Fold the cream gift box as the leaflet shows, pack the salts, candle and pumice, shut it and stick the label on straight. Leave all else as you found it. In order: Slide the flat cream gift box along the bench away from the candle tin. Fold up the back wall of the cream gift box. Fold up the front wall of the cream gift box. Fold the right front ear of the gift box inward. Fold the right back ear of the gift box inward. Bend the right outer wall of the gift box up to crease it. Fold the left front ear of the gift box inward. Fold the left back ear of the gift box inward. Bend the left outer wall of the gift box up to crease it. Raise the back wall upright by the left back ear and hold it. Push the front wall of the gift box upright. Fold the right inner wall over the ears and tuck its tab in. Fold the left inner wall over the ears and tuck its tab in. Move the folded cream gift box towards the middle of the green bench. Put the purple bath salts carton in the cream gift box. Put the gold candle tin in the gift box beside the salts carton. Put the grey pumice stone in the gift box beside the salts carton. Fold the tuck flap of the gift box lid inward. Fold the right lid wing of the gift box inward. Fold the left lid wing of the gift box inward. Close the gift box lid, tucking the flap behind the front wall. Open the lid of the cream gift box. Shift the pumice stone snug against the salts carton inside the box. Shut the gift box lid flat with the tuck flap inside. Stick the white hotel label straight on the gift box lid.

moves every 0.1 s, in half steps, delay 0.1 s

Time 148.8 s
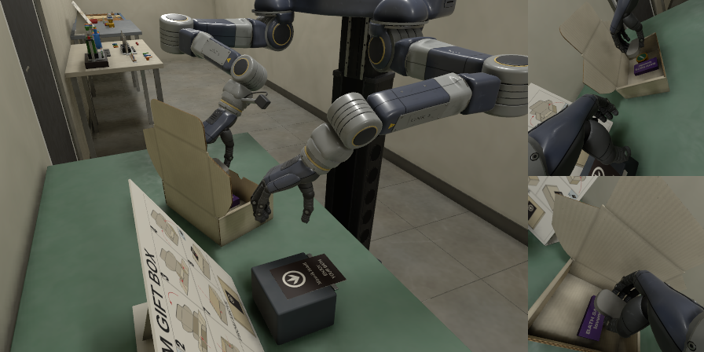C528 R473607453500600501419500441040t515519624i521573626m504573625r488572622l472569609e442540523 L508606404500600500595500470062t515492624i521415625m504415625r488414622l472412609e606547415

R541512457498482499500e523516464
R512502488e510504487
Re500500500
hold
hold
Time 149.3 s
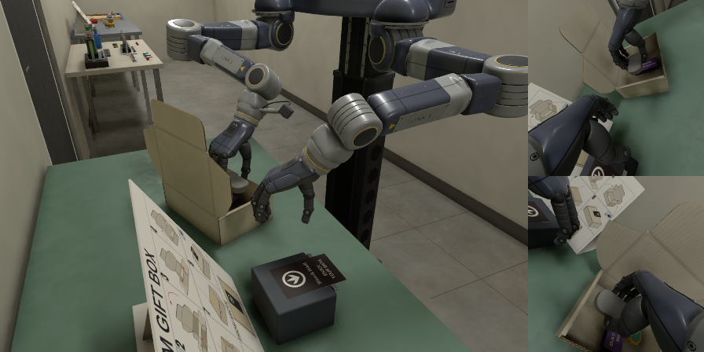C528 R480610445500600500426500433040t515519624i521573626m504573625r488572622l472569609e446542518 L508606404500600500595500470062t515492624i521415625m504415625r488414622l472412609e606548415

hold
hold
R501536503
R501574503e505540494
R501590503e512546488
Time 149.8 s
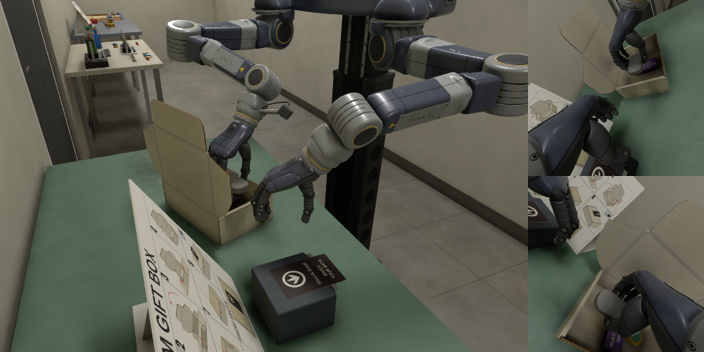C528 R480615445500600500426500433040t515519624i522573626m504573625r488572622l472569609e446546517 L508606404500600500595500470062t515492624i521415625m504415625r488414622l472412609e606548415

R499584502e510546493
R501564503e509538495
R500540504e505524498
R501522503e503512499
R501514503t499510499i499494499r500498499
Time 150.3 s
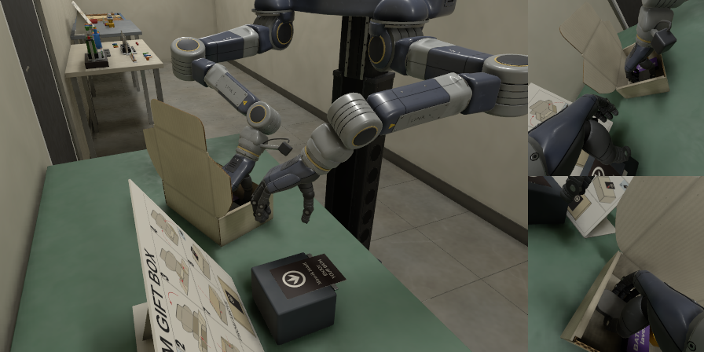C528 R480633445500600500426500433040t515519624i521573626m504573625r488572622l472569609e448555516 L508606404500600500595500470062t515492624i521415625m504415625r488414622l472412609e606548415

Rt500503500i500498500m500499500r500499500
Rt500499500i500501500m500501500r500501500l500501500
Rt500498500i500502500m500503500r500503500l500503500
Rt500497500i500504500m500504500r500504500l500504500
Rt500496500i500504500m500504500r500505500l500505500
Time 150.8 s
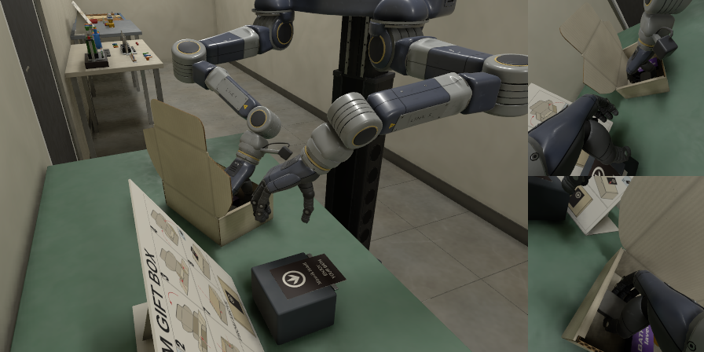C528 R480634445500600500426500433044t515516625i521575626m504575625r488574622l472571609e448555516 L508606404500600500595500470062t515492624i521415625m504415625r488414622l472412609e606548415

R499500502t500498500i500504500m500503500r500505500l500507500
Rl500508500
Rt500501500
hold
hold
R501450503 L480458515495488515500
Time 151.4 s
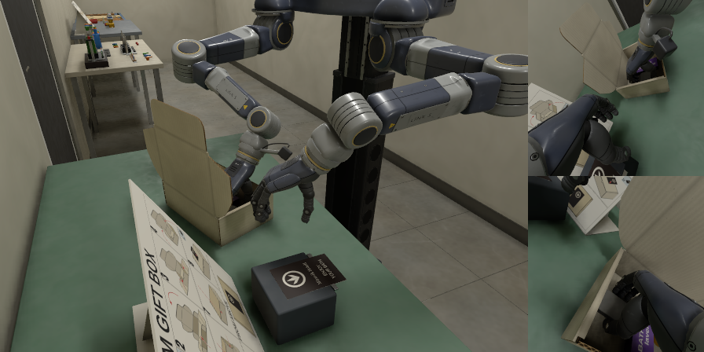C528 R480635445500600500426500433050t515514625i521579626m504579625r488580622l472581610e448555516 L508606404500600500595500470062t515492624i521415625m504415625r488414622l472412609e606548415

R500400504t500501500i500499500r500499500e484448511 L459416528493478530500
R494382513496502500500e482434516 L450400533493474536500
R490388522490508498500t500501500r500497500l500498500e476442529 L445406535492474538500
R478394534485514493500t500506499i500497499m500498499e469454550 L439412534493472536500
R468402543480518491500t500503500i500496500m500497500r500497500e463458567 L438416531493474536500
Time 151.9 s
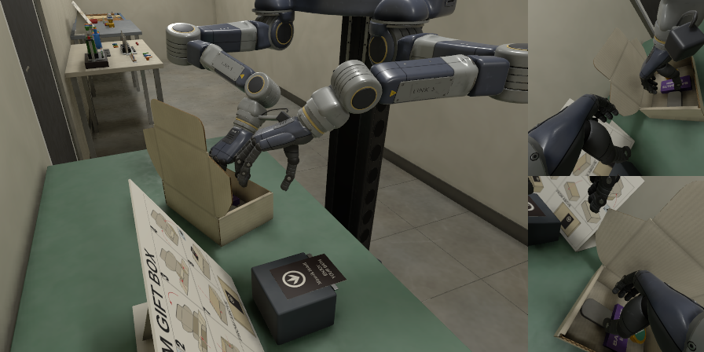C528 R479612446501600496424498435049t515515625i521579626m504579625r488579622l472581610e444543520 L497587410476597492596523487062t515492624i521415625m504415625r488414622l472412609e611542417

R464416541480516491500t500503500i500498500m500499500l500498500 L444428532492478532500
R467428534483514494500t500506499i500496499m500498500 L453440532495482526500e473476492
R471436531485514495500t500501500i500498500m500499500r500498500l501497500 L456448531497484525500e472564479
R466430531484516493500m500498500l501499500 L448442527496480529500
R456420535482518492500t500501500m500500501r500497500l500496500 L440436530492476532500
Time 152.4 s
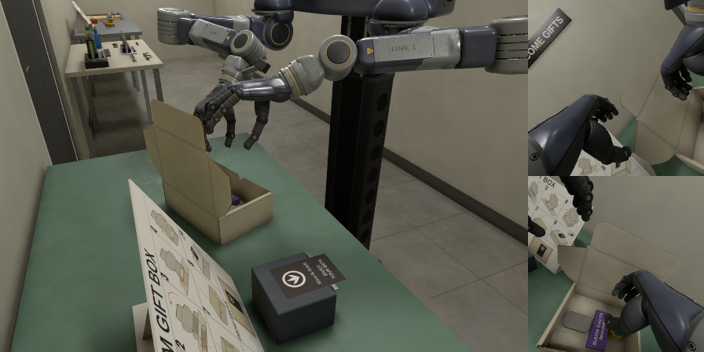C528 R469587456506597476414493449039t515521624i521574625m504576625r488575622l472577610e435534541 L480567418451585478586551505062t515492624i521415625m504415625r488414622l472412609e602541414

R443416538477520492500t500499500i500499500l500501500e485482583 L433432542492474533500
R436416541475520491500t500501500m500499500r500498500l500497500e490482590 L428434553493474536500
R427424542477520492500t500505499i500496499m500498499e493494593 L429448567492472538500
R418434542477520492500t500502500i500498500m500496499e497512595 L434466580490472537500
R411460543475520491500t500503500i500498500m500498500e502530597 L460502589490472537500
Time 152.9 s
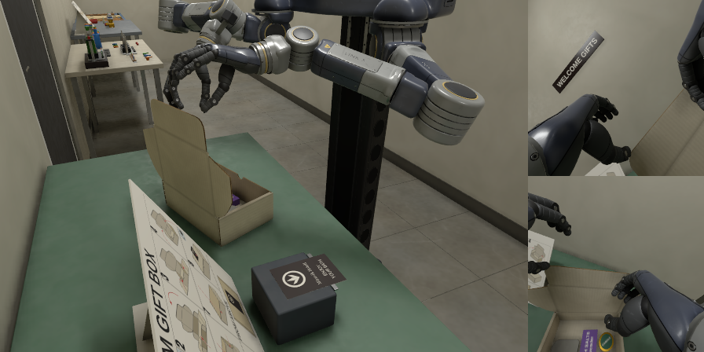C528 R452565465507589455406492468034t515524624i521571625m504574625r488572622l473574610e432532566 L460550431434563459562576519062t515492624i521415625m504415625r488414622l472412609e567564413

R403490544475520491500t500498500i500501500m500500501e508550595 L493542593490472537500
R407524542475520491500t500501500i500499500m500500501e514570587 L524568588492474538500e440598565
R418554540476520494500t500499500i500501500m500498500e520584577 L542580573491474535500e466594566
R433578538476522494500e527596567 L522564534493482525500e486556542
R444592536475522491500e537604558 L483534490e497512512
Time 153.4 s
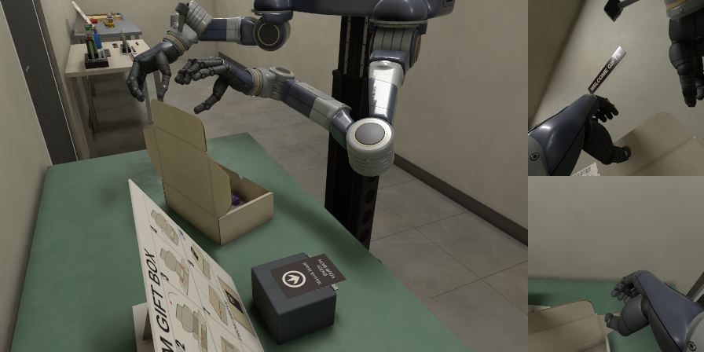C528 R428567475505578437401495486033t515524624i521571625m504572626r488572622l473573610e435546585 L461561451430538440530592524062t515492624i521415625m504415625r488414622l472412609e552583426

R454600534475520491500e548612550 L458522462e502492495
R464602532477520492500i500499500e558612541 L455520454e501490494
R481572522485514495500e546578525 L470534469e503500497
R496528509 L490550487e509512504
R501504503500502500500 L508552501e511518509
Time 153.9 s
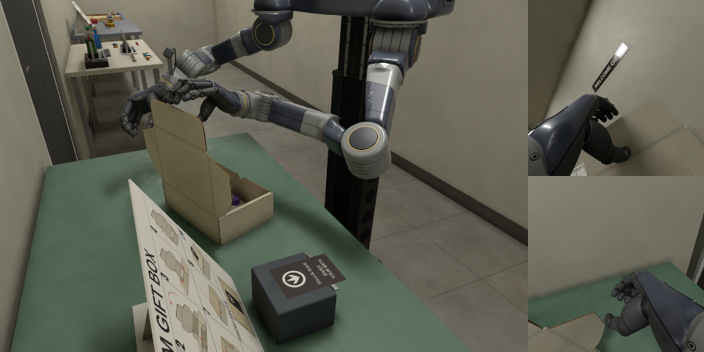C528 R416592483498563422400501504033t515523624i521571625m504571625r488572622l473573610e448573599 L452570444430534437525594523062t515492624i521415625m504415625r488414622l472412609e552584427

L517542510
R503498499 L513534510l500504501
L505528502i500509501r500505500l500508502
Li500512501r500507500l500509503
Li500514501r500508500
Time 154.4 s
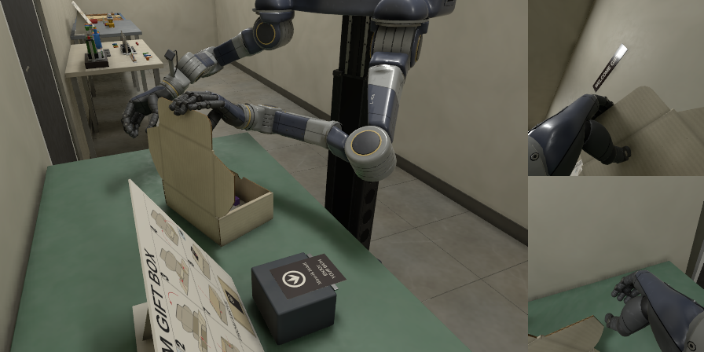C528 R416592483497563422400501505033t515523624i521571625m504571625r488572622l473573610e448573599 L455576446429532437524595521068t515492624i521405624m504413625r488408621l472404606e554587429

Li500516501m501503500r500509500l499510503
Li500517501r500510500l499512504
Li500519501r500510500l499513504
R500500496 Li500520501m500503500r500511500l500514504
Li500520501l500516504
Li500521501r500510500l500517504
Li499521500l500518504
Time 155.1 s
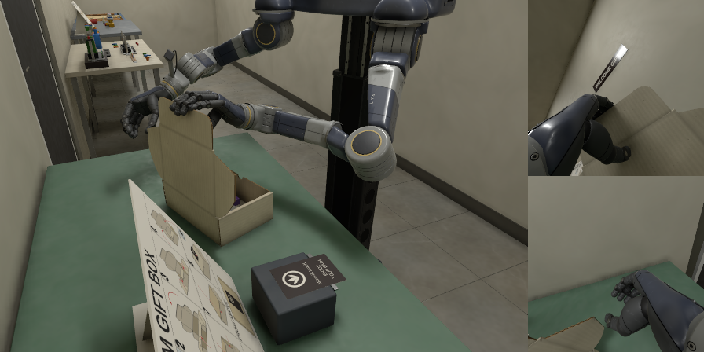C528 R416592483497563422400501505033t515523624i521571625m504571625r488572622l473573610e448573598 L455575446429531436524595520064t515492624i521409625m504415625r487413621l472407608e554587429

Li499521500m500499500l500519504
L499532497i499521500
L510540507l500519503
L521548516i500521499l500519503
L524554520r500505500l500520503
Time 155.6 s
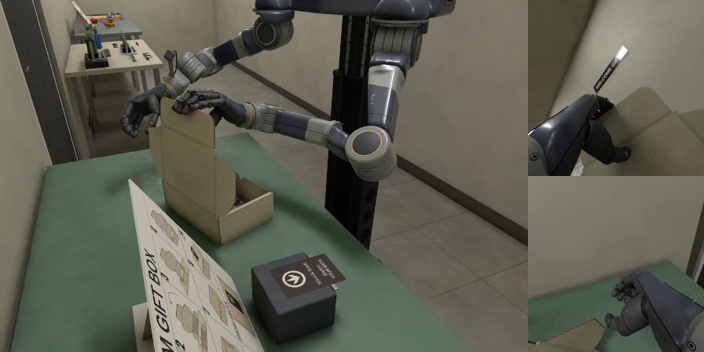C528 R416592483497563422400501505033t515523624i521571625m504571625r488572622l473573610e448573598 L456575448429531436523595520063t515492624i521412625m504415625r487416621l472409608e554588429

R498500495 L521556516i500519499r500502500l500520503
L518550514r500495500l499515502e509514510
L519538515i500495501r500494500
L517542512i500492500r500495500l500504500
L509548504i500492500l501498500
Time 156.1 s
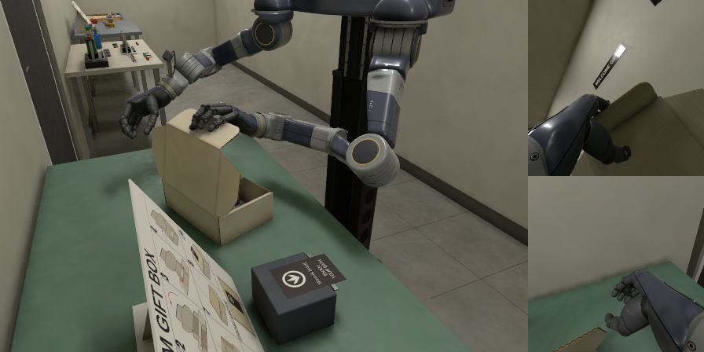C528 R416592482497563422400501505033t515523624i521571625m504571625r488572622l473573610e448573598 L463586454430533437525594522057t516492624i521424626m504415625r487416621l471426612e557593432

L498552495i499495500l502501500
L503546493i499499500l502503500
L535516500i499505500l502503500
L566488499506498496500t500497500i500503500m500502500r500501500l501498499e537494481
L587480477512498499500t500492500i500504501m499502500r500501500l500495499e557480466
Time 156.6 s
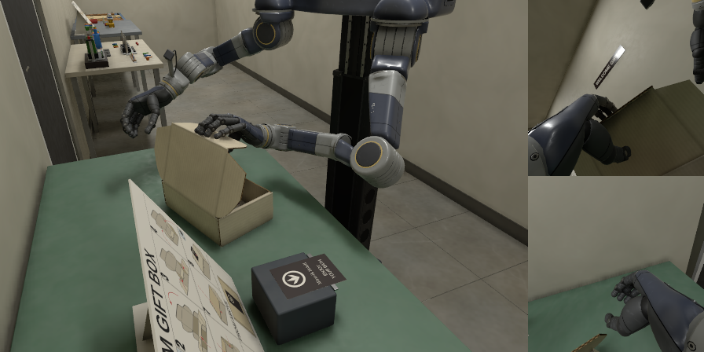C528 R416592483497563422400502505033t515523624i521571625m504571625r488572622l473573610e448573598 L469592455430533437525594521065t516492624i521411625m505411625r487412621l473419610e562594431

L591484453521498503500t500491500i500502501r500502500e577472460
L570488431541496507500t500491499i500505500m500502500r500502500e589472468
L546490413559494509500t500493499i500505500m500503500
L531492406568494509500t500492499i500506500m500505500
L525494404568492509500t500495500i500505500m500505500l500499500
